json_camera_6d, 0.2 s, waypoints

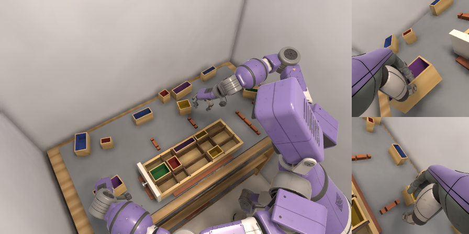R 133 -46 1165, 0 58 81, -90 -36 26, 42, tips 12 23 124, 21 79 125, 4 80 125, -10 40 66. L -269 318 983, 0 58 81, 44 73 -52, 0, tips 17 -43 121, 21 -59 124, 4 -55 122, -10 -40 66. Base. Camera 1104, 0 -58 -81
{"right": {"position": [0.133, -0.046, 1.165], "rotation": [-0.445, 0.729, -0.520, -0.896, -0.359, 0.263], "gripper": 0.042, "thumb": [0.012, 0.023, 0.124], "index": [0.021, 0.079, 0.125], "middle": [0.004, 0.080, 0.125], "ring": [-0.010, 0.040, 0.066]}, "left": {"position": [-0.269, 0.318, 0.983], "rotation": [0.899, -0.356, 0.255, 0.438, 0.731, -0.523], "gripper": 0.000, "thumb": [0.017, -0.043, 0.121], "index": [0.021, -0.059, 0.124], "middle": [0.004, -0.055, 0.122], "ring": [-0.010, -0.040, 0.066]}, "base": [0.000, 0.000, 0.000]}

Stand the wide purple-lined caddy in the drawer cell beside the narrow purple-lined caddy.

{"right": {"position": [0.134, -0.046, 1.164], "rotation": [-0.445, 0.729, -0.520, -0.895, -0.360, 0.262], "gripper": 0.042, "thumb": [0.012, 0.023, 0.124], "index": [0.022, 0.079, 0.125], "middle": [0.004, 0.080, 0.125], "ring": [-0.010, 0.039, 0.067]}, "left": {"position": [-0.241, 0.277, 0.952], "rotation": [0.899, -0.357, 0.255, 0.438, 0.730, -0.524], "gripper": 0.000, "thumb": [0.018, -0.057, 0.115], "index": [0.021, -0.051, 0.121], "middle": [0.005, -0.048, 0.118], "ring": [-0.010, -0.040, 0.066]}, "base": [0.000, 0.000, 0.000]}
